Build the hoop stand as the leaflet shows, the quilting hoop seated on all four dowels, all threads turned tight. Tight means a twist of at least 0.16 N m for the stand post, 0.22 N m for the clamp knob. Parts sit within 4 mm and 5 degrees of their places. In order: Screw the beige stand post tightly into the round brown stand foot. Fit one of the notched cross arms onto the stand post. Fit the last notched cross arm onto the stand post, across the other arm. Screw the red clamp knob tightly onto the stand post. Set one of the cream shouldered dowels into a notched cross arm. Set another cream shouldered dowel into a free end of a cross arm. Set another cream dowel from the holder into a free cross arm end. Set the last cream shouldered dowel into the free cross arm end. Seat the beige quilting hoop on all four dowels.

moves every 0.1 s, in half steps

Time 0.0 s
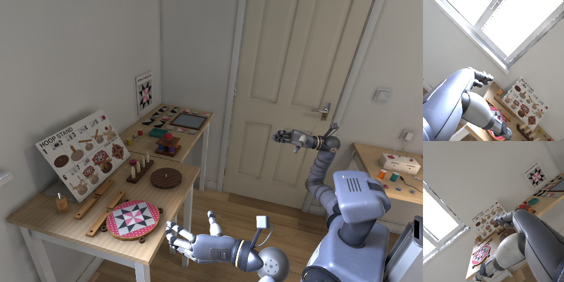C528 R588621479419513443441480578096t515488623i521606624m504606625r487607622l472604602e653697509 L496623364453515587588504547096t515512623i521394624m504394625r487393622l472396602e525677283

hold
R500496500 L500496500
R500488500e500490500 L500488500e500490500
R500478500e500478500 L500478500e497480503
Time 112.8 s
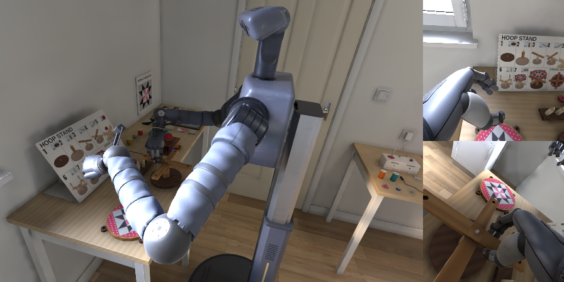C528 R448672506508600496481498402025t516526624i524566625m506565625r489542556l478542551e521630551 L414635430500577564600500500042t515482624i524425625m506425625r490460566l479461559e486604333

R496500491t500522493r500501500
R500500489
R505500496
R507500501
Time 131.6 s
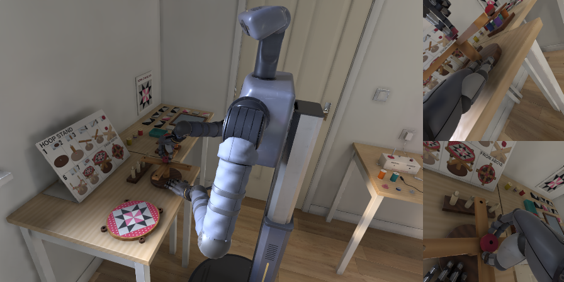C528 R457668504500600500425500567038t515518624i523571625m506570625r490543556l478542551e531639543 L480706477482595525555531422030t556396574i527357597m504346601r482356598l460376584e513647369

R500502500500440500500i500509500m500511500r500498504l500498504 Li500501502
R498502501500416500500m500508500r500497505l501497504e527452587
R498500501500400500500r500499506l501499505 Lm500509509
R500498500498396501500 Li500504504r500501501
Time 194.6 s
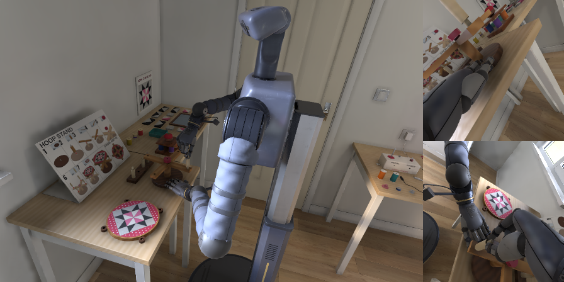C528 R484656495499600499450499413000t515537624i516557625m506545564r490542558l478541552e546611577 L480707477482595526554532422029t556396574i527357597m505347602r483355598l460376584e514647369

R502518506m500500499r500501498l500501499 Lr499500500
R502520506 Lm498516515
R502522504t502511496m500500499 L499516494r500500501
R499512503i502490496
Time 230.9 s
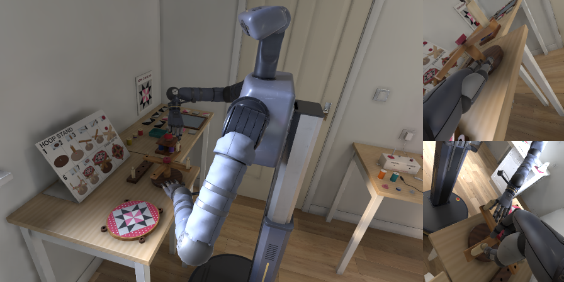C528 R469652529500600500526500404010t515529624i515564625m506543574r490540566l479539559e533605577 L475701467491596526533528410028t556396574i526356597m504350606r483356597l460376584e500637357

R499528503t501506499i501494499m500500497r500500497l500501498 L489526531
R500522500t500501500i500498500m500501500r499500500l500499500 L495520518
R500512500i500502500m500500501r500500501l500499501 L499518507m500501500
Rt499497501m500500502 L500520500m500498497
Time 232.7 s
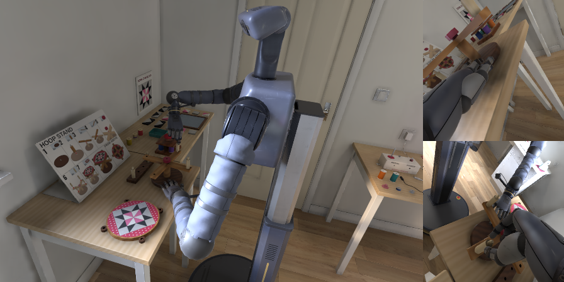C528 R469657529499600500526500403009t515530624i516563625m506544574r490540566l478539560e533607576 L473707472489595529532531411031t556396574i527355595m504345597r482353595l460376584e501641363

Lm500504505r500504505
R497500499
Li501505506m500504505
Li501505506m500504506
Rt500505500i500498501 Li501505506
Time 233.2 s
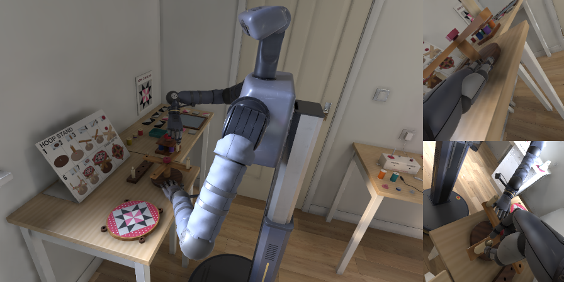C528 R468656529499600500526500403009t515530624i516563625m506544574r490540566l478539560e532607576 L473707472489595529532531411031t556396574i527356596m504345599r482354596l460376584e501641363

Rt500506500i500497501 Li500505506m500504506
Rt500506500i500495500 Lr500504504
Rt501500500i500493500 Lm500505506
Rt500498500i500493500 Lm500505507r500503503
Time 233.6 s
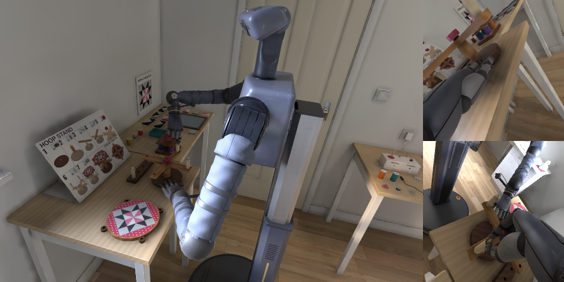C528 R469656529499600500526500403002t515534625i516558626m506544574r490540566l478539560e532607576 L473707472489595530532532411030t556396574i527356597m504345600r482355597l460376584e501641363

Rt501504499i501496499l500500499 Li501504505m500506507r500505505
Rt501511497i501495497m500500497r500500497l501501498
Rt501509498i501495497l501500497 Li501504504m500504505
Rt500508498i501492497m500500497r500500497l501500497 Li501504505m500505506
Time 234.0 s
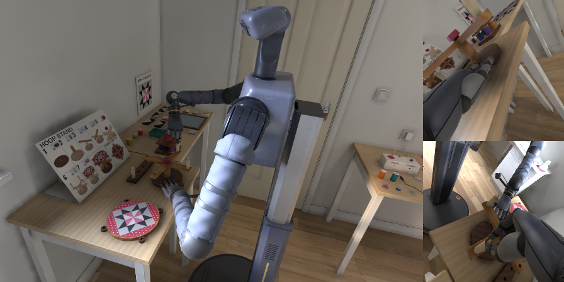C528 R469656529499600500526500403000t515537624i516557625m506544572r490540563l479539557e533607576 L473707472489595530532532411030t556396574i527357598m504345601r482356598l460376584e501641363

Rm500500497r500500497 Li501504504m500506507
Rm500500497r500500497l500500498 Lm500508508
Ri501493498m500500497r500500497l500500498 Li501503503
Lm500507506
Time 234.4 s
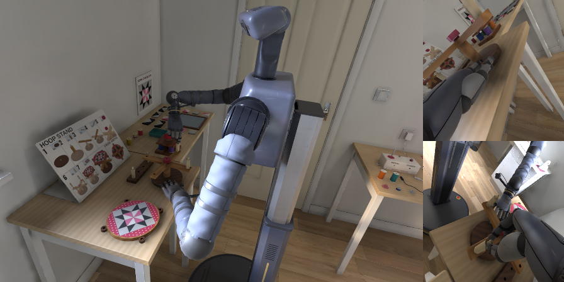C528 R469656529499600500526500403000t515537624i516556626m506544568r490540560l479539555e533607576 L473707472489595530532532411030t556396574i527357597m504346602r482356598l460376584e501641363

Rm500500497r500501498l500501498 Li501503503m500506506
R497502503 Lr501503503
R496502506
R495502509m500501498r499501499l500501499 Li500504503
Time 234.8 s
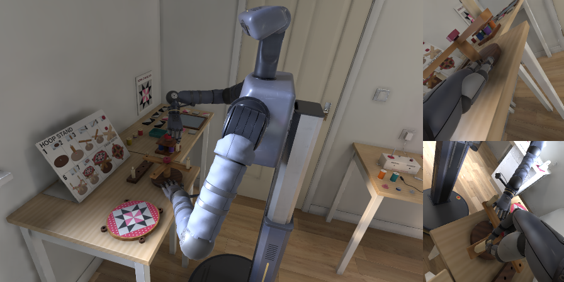C528 R468656530499600500526500403000t515537624i516557626m506544566r490541559l479540553e532607576 L473707472489595530532532411030t556396574i527357597m504346601r482356597l460376584e501641363

R495502509
R495502509 Lm500507508r500504504
R495502509 Li500505504
Li500504504r500504505
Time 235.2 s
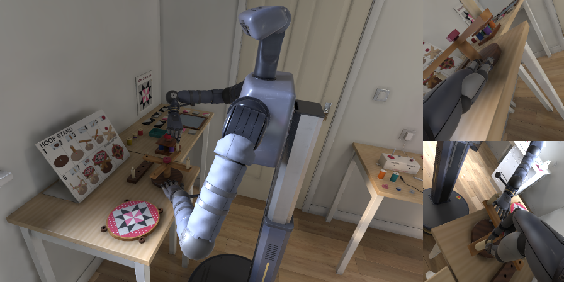C528 R468656532499600500526500403000t515537624i516556626m506545564r490542558l478541553e532607576 L473707472489595530532532411029t556396574i527358597m504346601r482356598l460376584e501641363

Lm500508508r500503504
Lr501504504
Li500504505m500508508r501503504
Rt502508498i502491497r500501499 Li500503504
R499506503t502511497i502488496m500500499l500501499 Lr501503503
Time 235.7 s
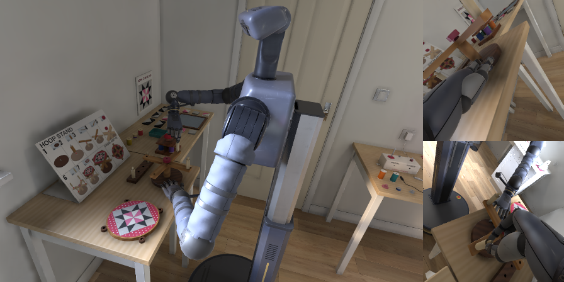C528 R468656532499600500526500403000t515537624i516556626m506545564r490542558l478541552e532607576 L473707472489595530532532411029t556396574i527357597m504346601r482355598l460376584e501641363

R499510503r500501498 Li500504505r501504504
R500512504i501490496 Lm500508509
R500516504t502512496m500500499 Li500503504r500503503
R498516505
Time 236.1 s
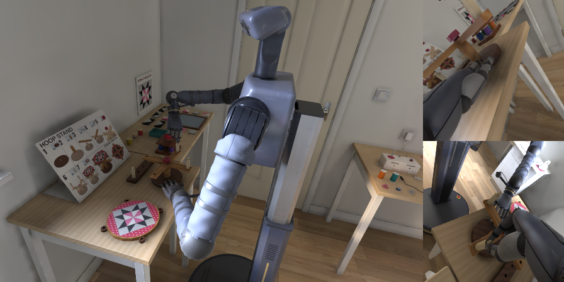C528 R468657532499600500526500403000t515536625i516555625m507545563r490543556l478542551e532607576 L473707472489595530532532411029t556396574i527357598m504346602r482356598l460376584e501641363

R497518503l500500499 Li500502503r500502502
R499518503
R500520504 Li500503504
R500522504501500497500 Li500506506m501508508
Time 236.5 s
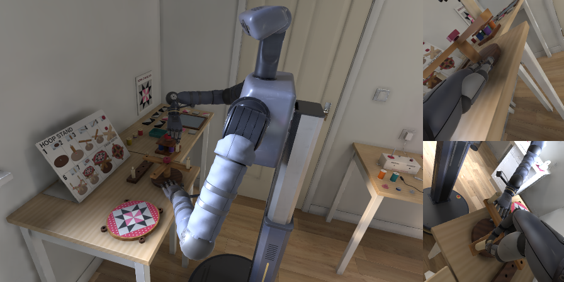C528 R468658532499600499526500403000t515537624i516556625m507545563r490543556l478542551e532607576 L473707472489595530532532411030t556396574i527356597m504346601r482355598l460376584e501641363

R498522505 Lr501502503
R498520505 Li500505505
Li500503502m501508509
Li500502501r501503503
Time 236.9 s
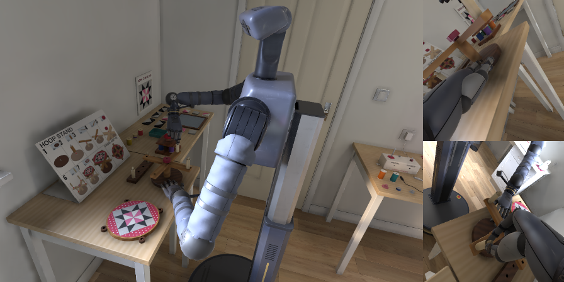C528 R467659532500600499526499404000t515536624i516555625m507545563r490543556l478542551e532608575 L473707472489595530532532411030t556396574i527357597m504346601r482355598l460376584e501641363

Li500502502m501509509
hold
R500522504 Lr500502502
R500524504
hold
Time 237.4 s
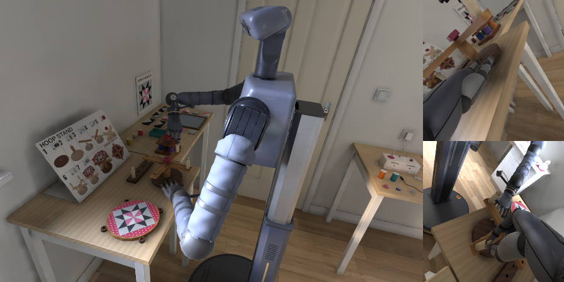C528 R467659532499600499526499403000t515536624i516555625m507545563r490543556l478542551e532608575 L473707472489595529532531411030t556396574i527357597m504346601r482355597l460376584e501641363

hold
R500518504 Lm501510510
R500514504
R500508504
R502504504t500510497i501493498
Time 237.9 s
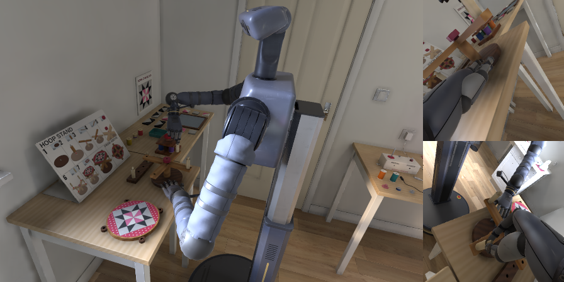C528 R468659532500600499526500404000t515536624i516555625m507545563r490543556l478542551e532608575 L473707472489595530532532411030t556396574i527357597m504346601r482355597l460376584e501641363

R501504502t500503499i500497499
R499504503t500499500i500500499 Lm500510511
Rt500497500i500502500
Rt501496500i500503500 Lm500511511
Rt501496500i500504500 Li500502503
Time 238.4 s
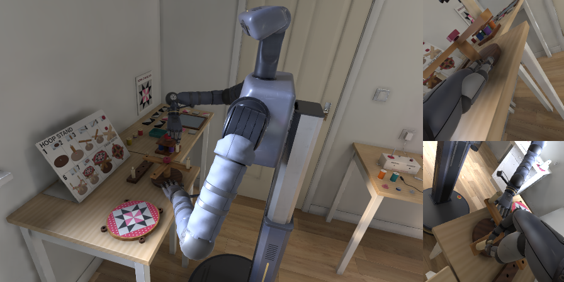C528 R468659532500600500526500404003t515533624i516557625m507545563r490543556l478542551e532608575 L473707472489595530532532411030t556396574i527357597m504346602r482355598l460376584e501641363

Rt500496500i499506500m500498503r500500503l501498504
Ri499507501m500499503r500499504l500499503
Ri499505501m500499507r500498507l501498506
R500500500i500501500m500501505r500499504l500499503 Li500503503
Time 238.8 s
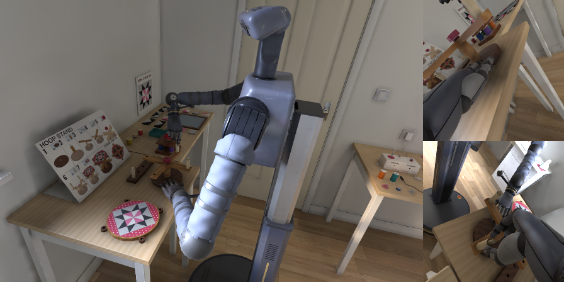C528 R468659532500600500526500403010t515530624i515565625m507544567r490541560l478540555e532608575 L473707472489595530532532411030t556396574i527357597m504346602r482356598l460376584e501641363

Ri500499500m500500504r500501503l500500503 Lr500502501
R498500501m500500502r500500502l501500502 Li500502502m501511510
R498498501m500500502r500500502l501500502
R498496501m500500502 Lr500500501
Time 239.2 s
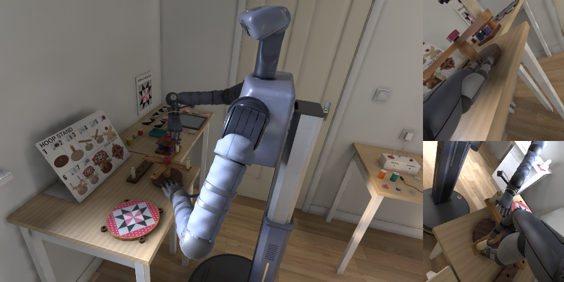C528 R468659532500600500526500403010t515529624i515564626m507544571r490541564l478540558e532607575 L473707472489595530532532411029t556396574i527357597m504347602r482356597l460376584e501641363

R498494501m500500502r500500501l500500501 Li500502502m501511511r500499500
Rm499500502r500499501 Lm501512512r500501501
Rm499500502 Li500502502r500502502
Rr500499501
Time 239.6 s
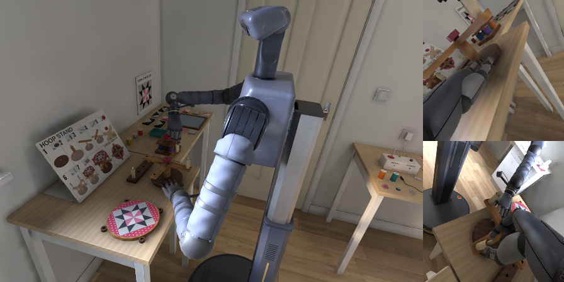C528 R468658532500600500526500403010t515529624i515564626m506543574r490540566l478539559e532607576 L473707472489595530532532411030t556396574i527357597m504346601r482356597l460376584e501641363

Rm500500501 Lm500512512r501503503
R497498499 Lr501502503
R491486495500502500500
R482476488500508500500 Lr500502503
R457490471500518500500 Lr500502502
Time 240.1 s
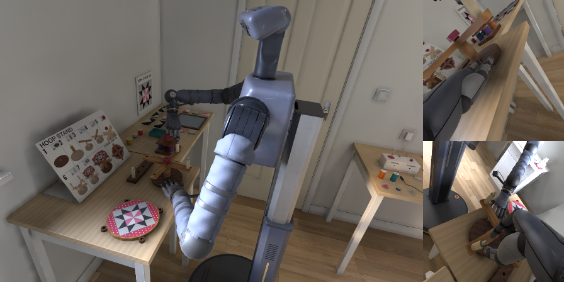C528 R466655531500600500524500403009t515529624i515564626m506543574r490540566l478539559e531607575 L473707472489595530532532411029t556396574i527357597m504347602r483355598l460376584e501641363

R433512455500528500500e457514475
R420526447500534500500 Li499501501r500501501
R418526446500536500500
R418526446500536500500
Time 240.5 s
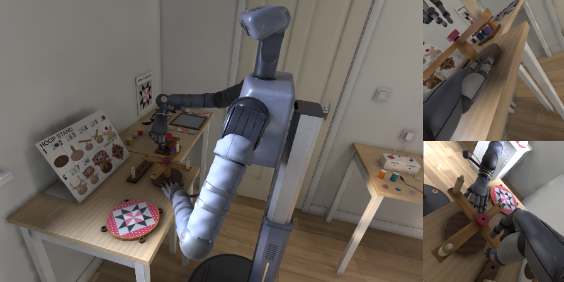C528 R449660519501600500498500400009t515529624i515564626m506543574r490540566l478539559e521611569 L473707472489595530532532411030t556396574i527357597m504346602r482355598l460376584e501641363

R418526446501538502500 Lm501512512
R418526446501538502500 Li500501502
R420528446501536502500
R418528446499536503500
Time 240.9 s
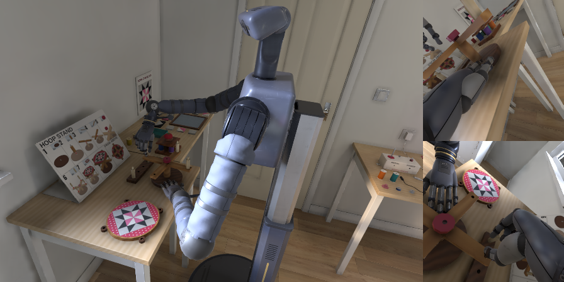C528 R432665508501600500471500404009t515529624i515564626m506543574r490540566l478539559e510615559 L473707472489595530532532411030t556396574i527356597m504346601r482355597l460376584e501641363

R419526448499536503500 Li500501500
R428522455501532502500 Li500501501
R443520464501526502500
R467512479 Li500502502
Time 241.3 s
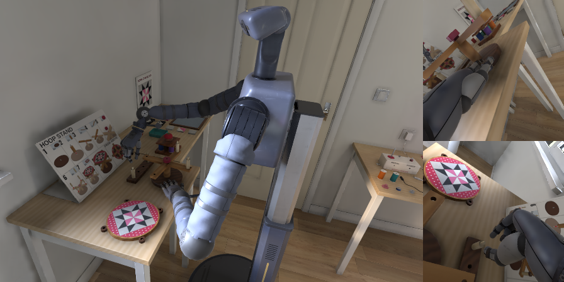C528 R418670499500600500452500412009t515529624i515564626m506543574r490540566l478539559e501617548 L473707472489595530532532411030t556396574i527356596m505346601r482355597l460376584e501641363

R488504492501506502500
R498500501 Lm500513513
R501502502500500500500
hold
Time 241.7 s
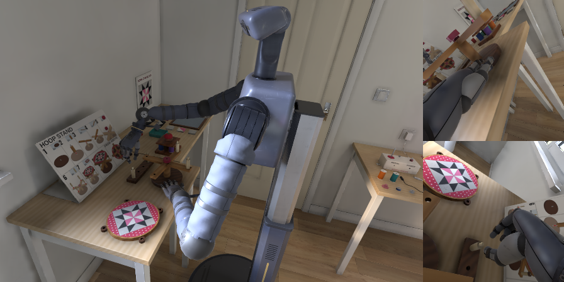C528 R418670498500600500451500413009t515529624i515564626m506543574r490540566l478539559e501617546 L473707472489595530532532411030t556396574i527357597m504346602r482355598l460376584e501641363

Li500502502
R498500501
hold
R498510501 Li500502503
R497526499
R497536499 Lm501513512r501501501
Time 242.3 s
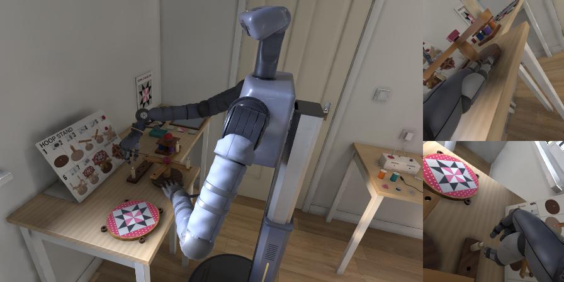C528 R417672498500600500451500413009t515529624i515564626m506543574r490540566l478539559e501617545 L473707472489595530532532411030t556396574i527357597m504346602r482355598l460376584e501641363

R497536499 Li500502502
R498532501e499504494
R500528500 Lr500501501
R499518503
